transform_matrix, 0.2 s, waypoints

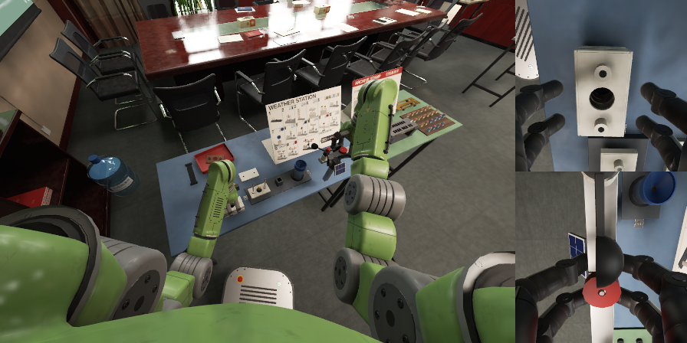R 595 -287 273, -1 0 -100, 86 51 -1, 16, tips 19 -15 145, 18 17 145, -18 17 145, -18 -16 145. L 415 161 74, -1 0 -100, 86 50 0, 71, tips 18 44 147, 18 -43 147, -18 -44 147, -18 44 147. Base. Camera 105 6 808, 56 6 -83, 10 -99 0
right matrix: -0.507 0.862 -0.007 0.595 0.862 0.507 -0.002 -0.287 0.002 -0.007 -1.000 0.273; gripper: 0.016; thumb: 0.019 -0.015 0.145; index: 0.018 0.017 0.145; middle: -0.018 0.017 0.145; ring: -0.018 -0.016 0.145
left matrix: -0.502 0.865 -0.006 0.415 0.865 0.502 0.003 0.161 0.006 -0.003 -1.000 0.074; gripper: 0.071; thumb: 0.018 0.044 0.147; index: 0.018 -0.043 0.147; middle: -0.018 -0.044 0.147; ring: -0.018 0.044 0.147
base: 0.000 0.000 0.000

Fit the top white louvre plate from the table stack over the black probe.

right matrix: -0.507 0.862 -0.007 0.596 0.862 0.507 -0.002 -0.287 0.002 -0.007 -1.000 0.274; gripper: 0.002; thumb: 0.019 0.024 0.118; index: 0.019 -0.036 0.099; middle: -0.017 -0.035 0.104; ring: -0.017 0.035 0.102
left matrix: -0.496 0.868 0.004 0.416 0.868 0.496 0.003 0.161 0.001 0.005 -1.000 0.058; gripper: 0.072; index: 0.018 -0.044 0.147
